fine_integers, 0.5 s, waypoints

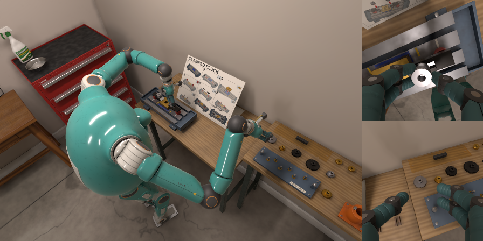R 563 -391 230, 69 -6 -72, -9 -100 0, 41, tips 0 -30 145, 12 29 146, -12 29 147. L 383 126 130, 0 0 -100, -26 -97 0, 21, tips 0 20 145, 12 -18 147, -12 -19 146. Base. Camera 5 -710 1066, 28 56 -78, 82 -56 -11
56349,-39101,23018,28804,-1356,11686,4144,0,-2966,14547,1152,2870,14616,-1151,2906,14700,38270,12635,13027,31109,-4149,12,2067,0,1957,14509,1152,-1777,14683,-1151,-1864,14628,0,0,0

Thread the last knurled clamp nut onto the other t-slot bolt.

56347,-39098,23020,28802,-1356,11687,4203,0,-3057,14541,1151,2881,14610,-1151,2897,14706,38258,12608,12502,31062,-4426,23,593,0,465,13972,1151,-574,14265,-1151,-675,14231,-6,-12,1
